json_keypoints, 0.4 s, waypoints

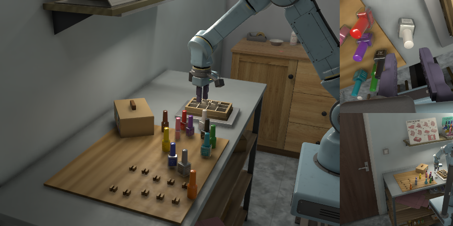R 551 -82 130, 0 0 -100, -30 -95 0, 28. Base. Camera 186 1133 634, 34 -85 -41, -93 -37 2
{"arm": {"points": [550.8, -82.3, 249.9, 557.9, -59.4, 129.9, 543.4, -105.2, 129.9]}, "base": [0.0, 0.0, 0.000]}

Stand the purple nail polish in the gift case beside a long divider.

{"arm": {"points": [564.8, -19.5, 250.3, 584.5, -5.9, 130.3, 544.9, -33.0, 130.3]}, "base": [0.0, 0.1, 0.000]}
